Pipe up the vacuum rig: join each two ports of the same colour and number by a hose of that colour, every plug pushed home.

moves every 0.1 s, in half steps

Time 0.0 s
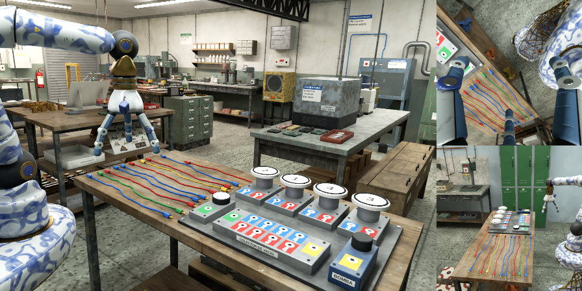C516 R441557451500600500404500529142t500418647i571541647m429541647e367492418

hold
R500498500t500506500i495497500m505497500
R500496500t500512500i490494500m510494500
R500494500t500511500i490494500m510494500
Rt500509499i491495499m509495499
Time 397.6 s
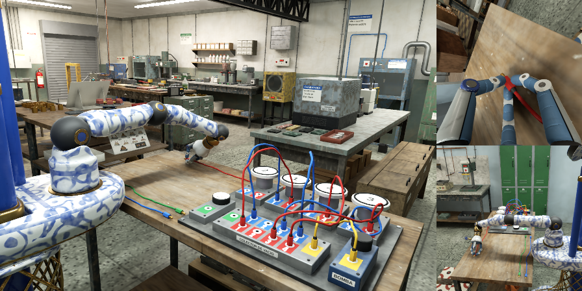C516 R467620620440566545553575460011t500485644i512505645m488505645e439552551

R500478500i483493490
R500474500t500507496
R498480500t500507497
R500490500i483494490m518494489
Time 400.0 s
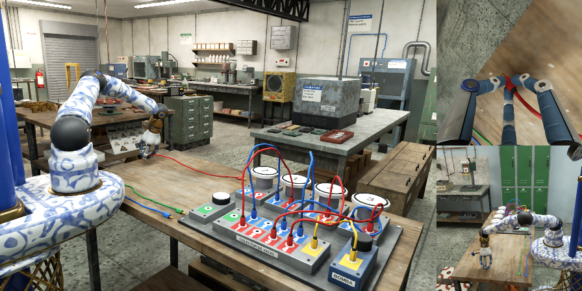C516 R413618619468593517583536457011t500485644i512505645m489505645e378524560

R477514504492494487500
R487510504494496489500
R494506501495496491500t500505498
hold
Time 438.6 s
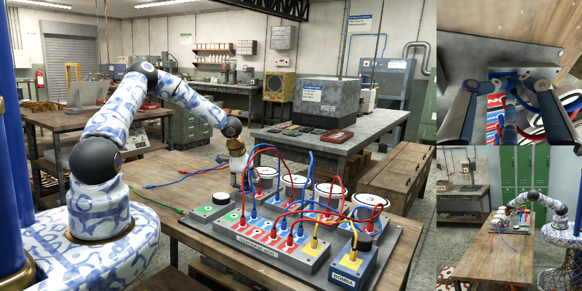C516 R530613520528594520582465546009t500488642i513505645m491508644e442515494

R498490500497500504500t500487506i508508502m488504503
R498486500495500505500t500487506i507507502m489504503
R498480500492500511500t500489504i506505501m492503502
R496472499487498516500t500490502i505504500m493504501
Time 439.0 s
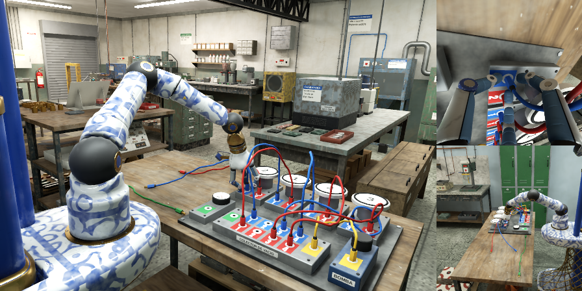C516 R529610520524595517583470547032t500475648i520512647m479511647e442515494

R493464495482498523500t500493500i508505500m491506500
R481454491479500527500t500499499i508505500e520510503
R459436479482502523500t500501498e493486495
R432426473487502518500t500502499m501500500e460460481
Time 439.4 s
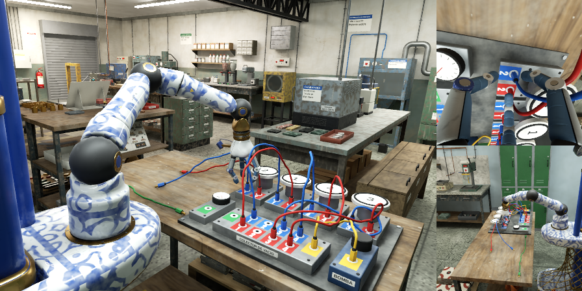C516 R524601517508600505586491550048t500471647i528517647m470516647e443514494

R404436478494504513500t500501499i500500499m504498499e435452475
R384460493496508513500i496497500m505498500e423460475
R376486514495512515500e426476484
R375506530495514517500i496497500m502499500e437492492
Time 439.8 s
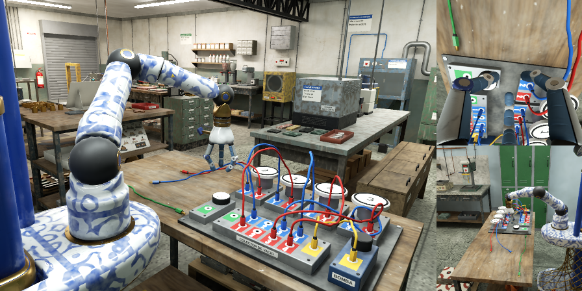C516 R501592516499600502589500545043t500472646i526516647m474515647e428506489

R378522541495514519500e445504499
R381528547495514519500t500502500i498499500m503498500e453514504
R384534550493516519500t500505500i496497500m505497500e458520509
R386536552493516517500m505497500e462524512
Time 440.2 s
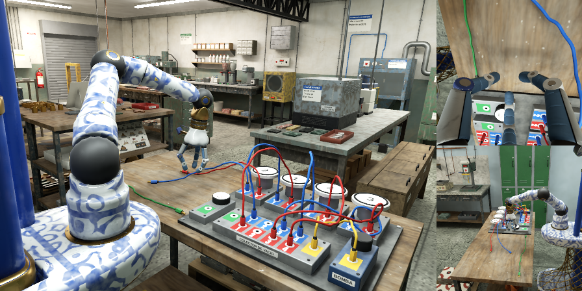C516 R476597525486599498593513535037t500474646i523514647m477513647e417508489

R388540555493514517500t500505500i496497500m505497500e462528512
R388542555493514515500t500501500i499500500m502499499e464532512
R394544554492514513500t500508497i489494495m512494495e466534511
R399544550494512511500t500502500i498499500m501500500e468534511
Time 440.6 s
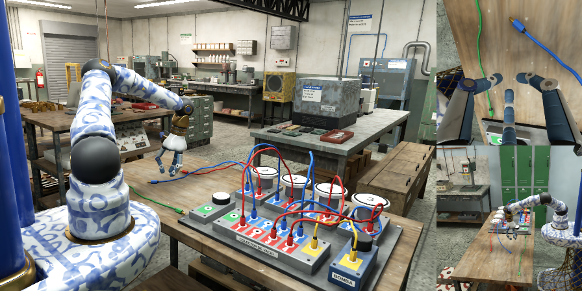C516 R452606537476597494594524524026t500479646i519511646m483510646e409515492

R414542545497508508500t500506498i492496497m508496497
R431538535499506506500t500512495i486492493m514491492
R456530521t500498501i502501501m496502501
R478522511
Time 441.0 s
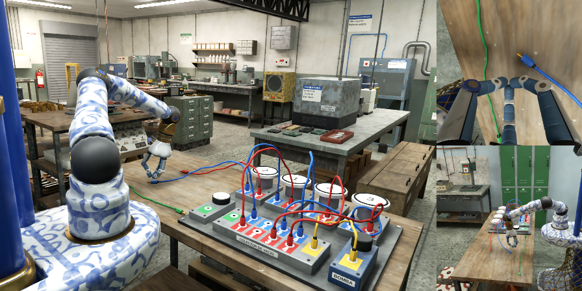C516 R438614544472596493594529519004t500488643i508505642m493504641e405520494

R491512505
hold
Ri502501501
hold
R500498502t500498501i502501501m499501501
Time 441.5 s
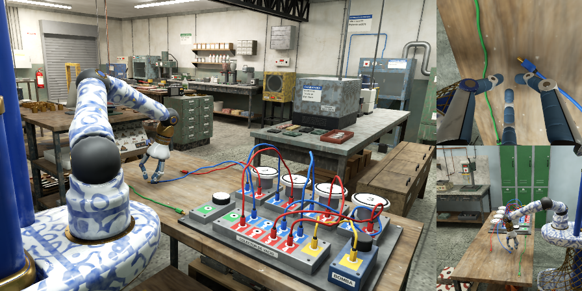C516 R436615545472596494594529519025t500480646i518510646m482510646e404521494

R500496512501502496500t500498500
R500492524502504490500
R499494542503508484500m499500500
R499500555505510481500e477530504
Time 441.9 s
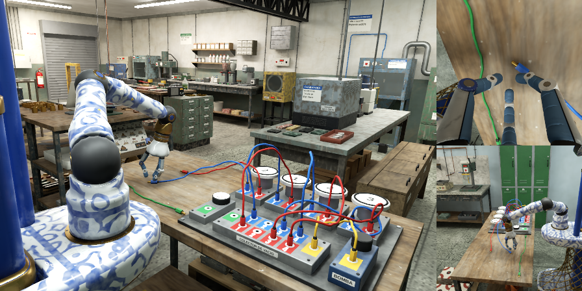C516 R436614550478597496596523517028t500478646i519511647m481511647e403523494

R499506544505510481500e477530504
R498508526505506485500
R500506512504504490500
hold
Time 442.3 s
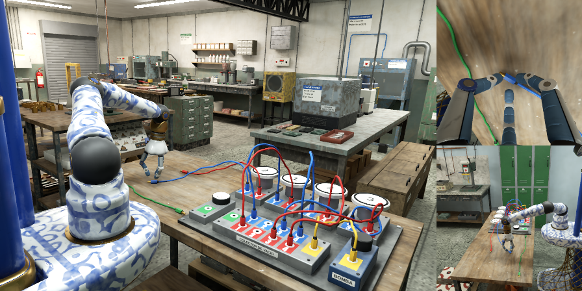C516 R437616557489599499599511512028t500478646i519511647m481511647e399527495

R500500500
hold
hold
hold
R501504496
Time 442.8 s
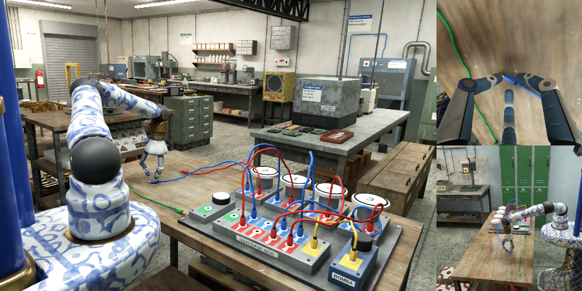C516 R437616557489599499599511512028t500478646i519511647m481511647e399527494

R501510492
R502514490498500500500
R499516492
R501518496
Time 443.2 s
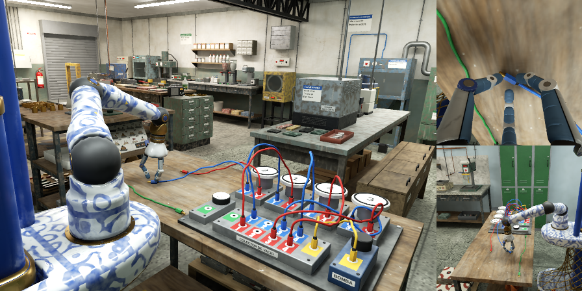C516 R437618555489599499599511512028t500478646i519511647m481511647e398528495

R500518498
R500516498
R500512498
R500508500
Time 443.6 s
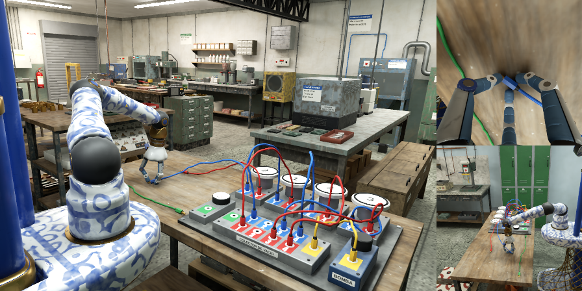C516 R437622555489599498599511512029t500477646i519511647m481511647e398529495

hold
R502504500
hold
hold
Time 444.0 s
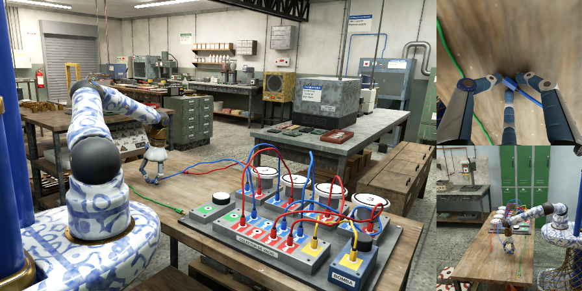C516 R437622555489599499599511512029t500477646i519511647m481511647e399529495

Rt500500501i496498500m504498500
Ri495498500m505498500
Rt500499500i495497500m505498500
Ri495497500m505497500
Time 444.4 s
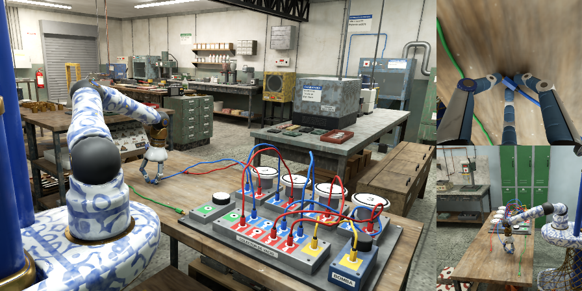C516 R437622555489599499599511512023t500476647i515508647m485509647e399529495

Ri499500500m505497500
Ri498499499m501499499
Rt500504499i494498497m504498497
hold
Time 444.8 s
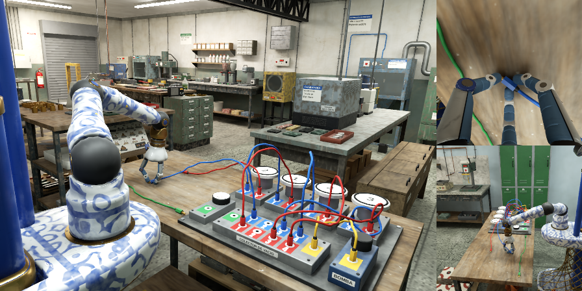C516 R437622555489599499599511512021t500476646i514508647m486508646e399529495

Rm504498498
hold
hold
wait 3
R500502500499500504500
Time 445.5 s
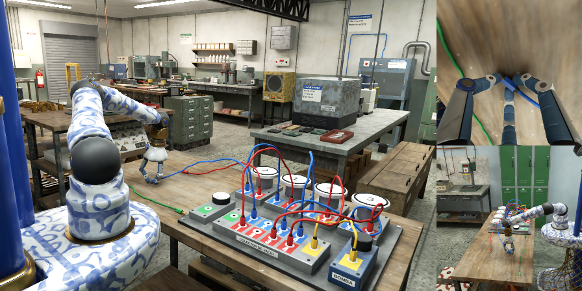C516 R437622555489599499599511512021t500476646i514508646m487508646e399529495

R504500501497500520500
R506498501496500536500
R510498502494500550500
R510496502493500556500e606528536
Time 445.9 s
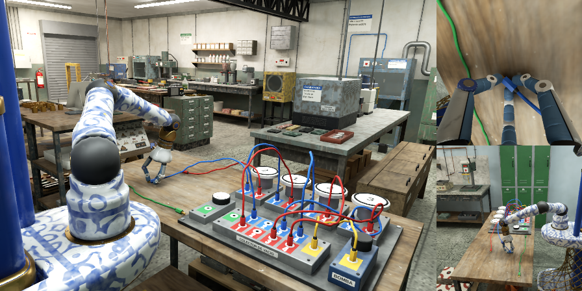C516 R437622555467594495594534511018t500478646i513507646m487507646e411530500

R512496502494500560500
R510498502495500558500
R510498502495500554500
R508498499495500542500
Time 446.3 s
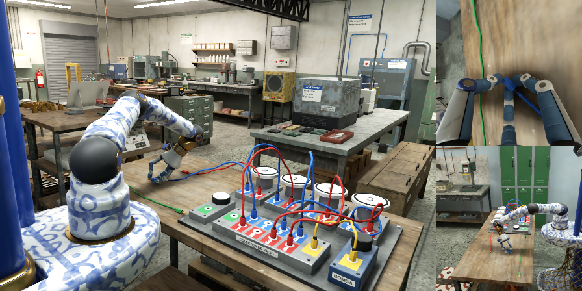C516 R438621555433574491573568509018t500478646i513507646m487507646e433539505

R504498499498502524500
hold
hold
hold
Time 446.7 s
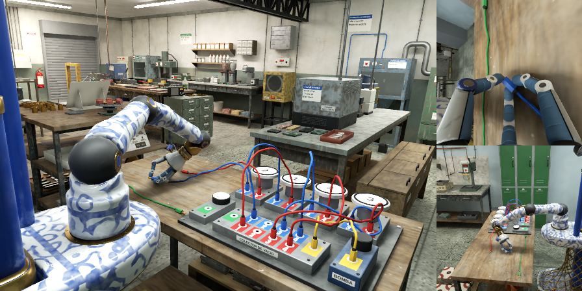C516 R438621555426566491566575508018t500478646i513507646m487507646e438542505

R500498500
R500494500t500505498i492496496m509496496
R500488500t500510496i486492492m515493492
R500480500t500513494i482490489m518491489
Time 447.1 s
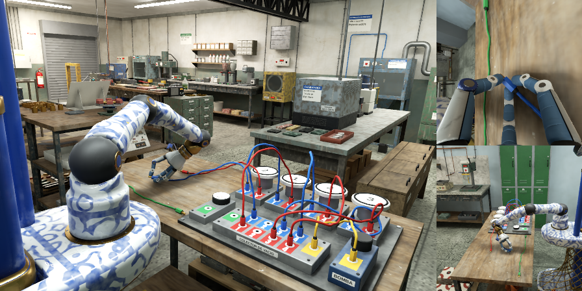C516 R438619555425566491566575508015t500480646i512506645m488506645e438541505

R500476500
R500476500
R500484500
Ri482492490
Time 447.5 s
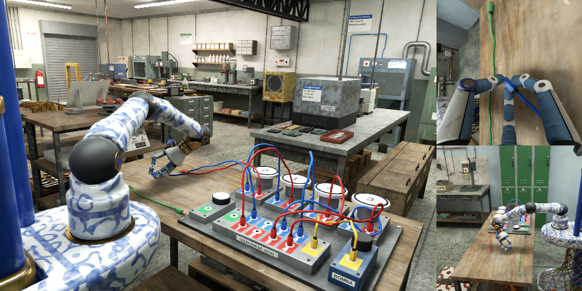C516 R438615555426566492566575508014t500480645i512506645m489506645e438538504

hold
hold
Rt500515493i478489486m521490487
R500498500t500516492i477489485m522489486
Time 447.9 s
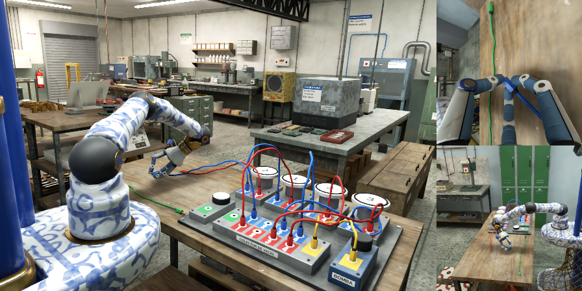C516 R438615555426566491566575508014t500480645i511506645m489505645e438538504

Ri477489484m522489485
R500496498
hold
hold
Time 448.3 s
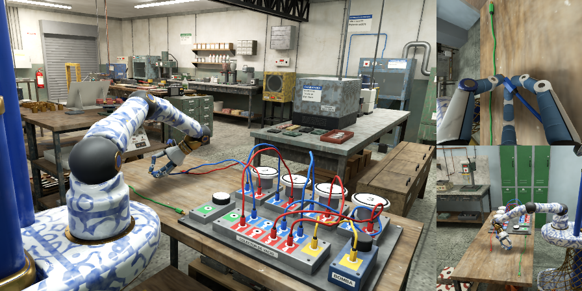C516 R438615555426566491566575508013t500481645i511506645m489505645e438538504

R500500500
hold
Rt500520490i474487482m526488482
Rt500522487i471485478m529487478
R500498500t500523487i471485477m530486477
R500496500t500519489
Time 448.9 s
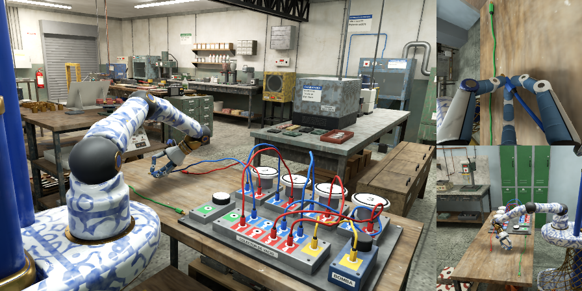C516 R438615555426566491566575508010t500485643i511505645m489505645e438538504

Ri470485475m530486476
hold
hold
R502490498t500516491i470486477m530487477
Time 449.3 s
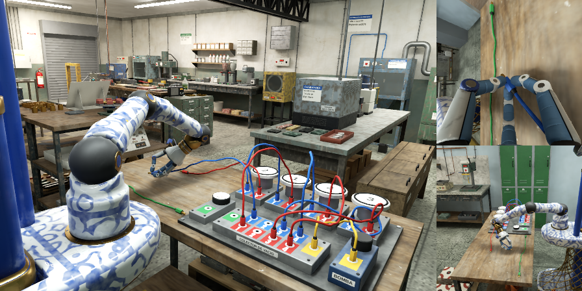C516 R438614555426566491566575508010t500485643i510505645m489505645e438537504

R507478497t500515492i471487478m530488478
R513458494
R518440491t500514493i472488479m529489479
R525418486500498500500e520442477
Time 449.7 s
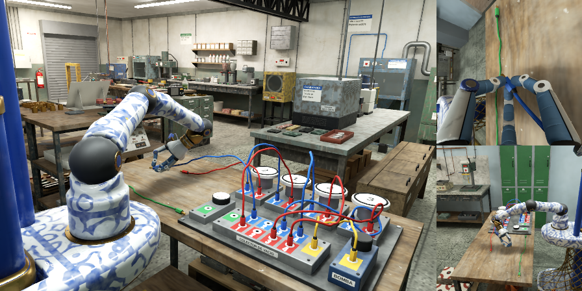C516 R440606554426566492566575508010t500485643i511505645m489505645e439532503

R532400479500496498500e530428468
R541390470501494494500t500513493m528489480e531422460
R546388465504490490500e525426458
R552394458508486491500e528430454
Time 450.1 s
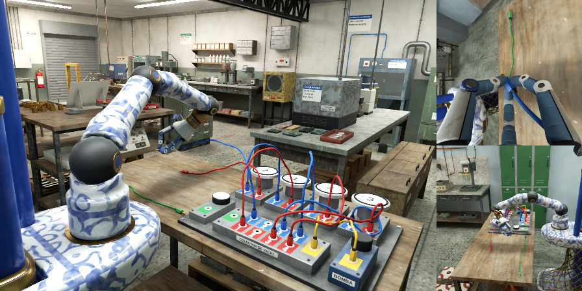C516 R449584548429569490568572512010t500485643i511505645m489505645e444516495

R557400449509484493500e528436452
R565412438513484496500e533440447
R570422430515484496500t500512494i471489480m529490480e531448446
R577434425519484495500
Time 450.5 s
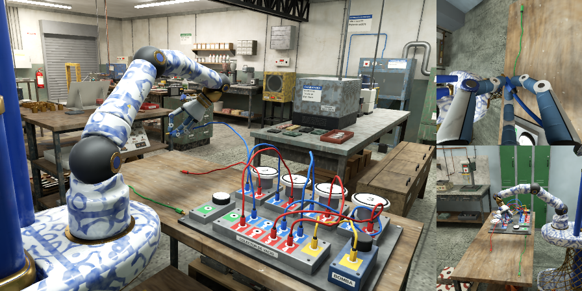C516 R462565536433573489569567526010t500485643i510506645m489505645e450503483

R580446420521484495500
R583456414523484494500i471489478
R583464412526486492500
R581470412526486488500
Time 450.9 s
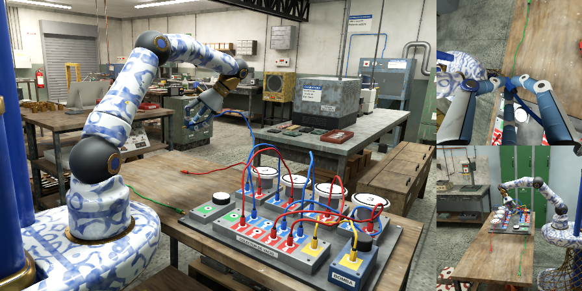C516 R479556518437578496569558544010t500485643i511506645m489506645e455494472

R582472410527488484500
R578476409526488480500t500511495m530490479e503466446
R576478409526490478500e497468445
R571480410527490474500
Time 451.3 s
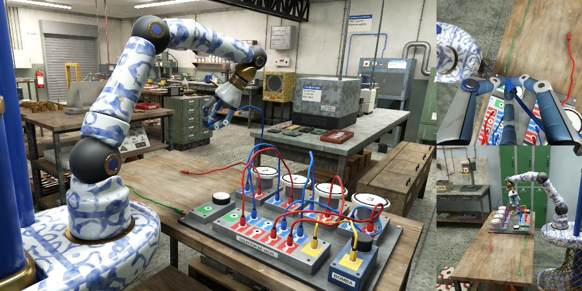C516 R496551500448585507571538559010t500485644i511506645m489506645e456486459

R572480408525492470500
R568482408524492465500
R566486409522492463500
R564492409520492463500
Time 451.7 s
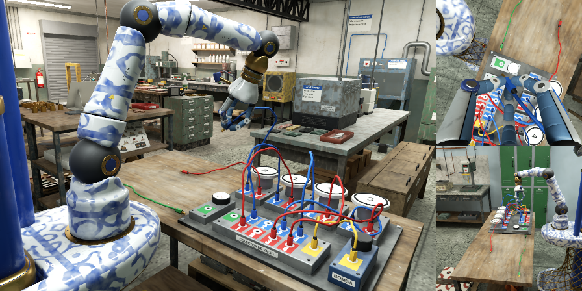C516 R510547481468592521573509568010t500485644i511506645m489506645e453480445

R562500409519492460500t500510495i470490478
R559512410519490460500
R556526416519490459500
R554550428517490458500
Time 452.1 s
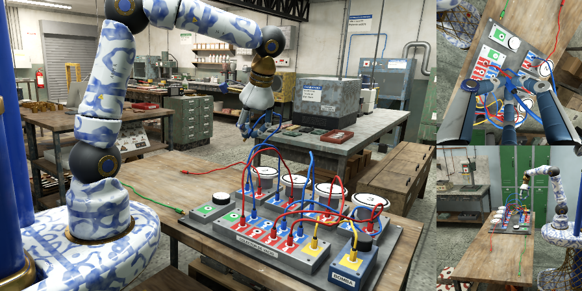C516 R524550462493594534566479572010t500485644i510506645m489506645e449476434

R548574441517490460500
R541594460516488462500
R532606479514488464500t500509496m530491479
R525614494514488466500
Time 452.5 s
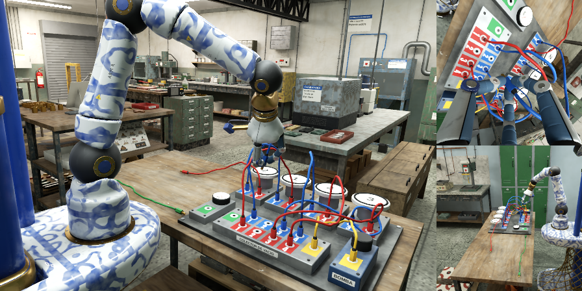C516 R533568453514588545550454574010t500485644i510506645m489506645e452477432

R520620503515488470500e566524529
R517620509514488476500m531491478
R516614515511490482500t500508496
R511594518510494489500i470490478
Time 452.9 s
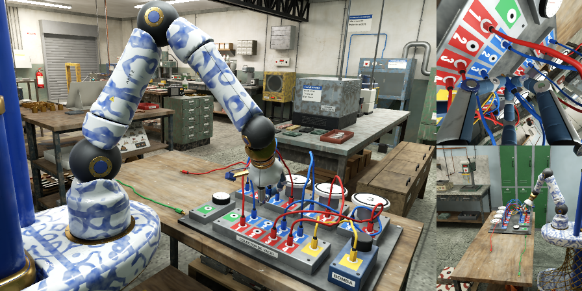C516 R537592455524580555534440572010t500485644i510506645m489506645e468484437

R507576517507496493500
R504552513
R503532509
hold
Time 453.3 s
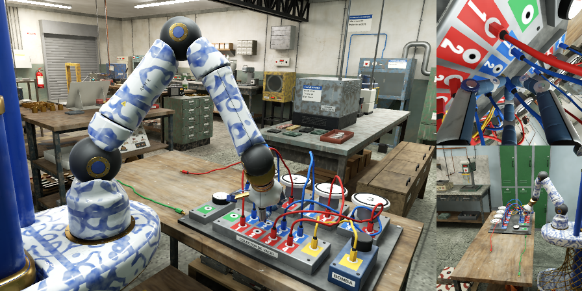C516 R539604457526577558531437571010t500485644i510506645m489506645e478490440

R500504502i470491478
Rt500507497
hold
hold
R500504500
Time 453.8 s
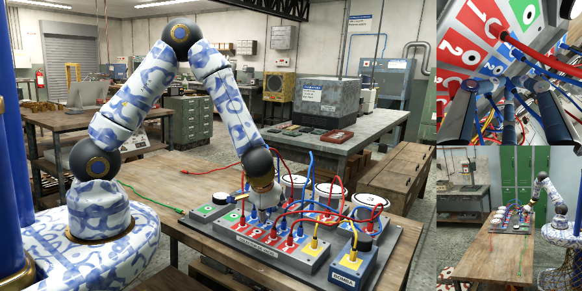C516 R539605457526577558531437571011t500485644i510506645m489506645e478490440

R500508500
R502512500
R500514500
R500514500i469491477m531492478
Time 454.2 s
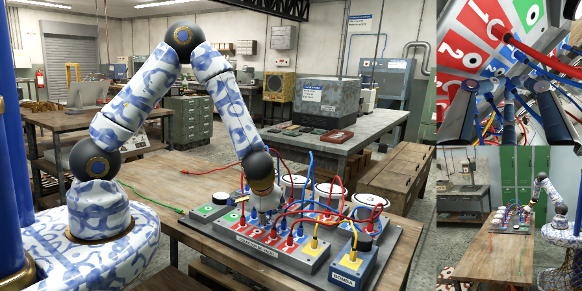C516 R539607458526577558531437571011t500485644i510506645m489506645e480492440

R500514500t500506497
R500512500i469491478
R500508500i470491478
hold
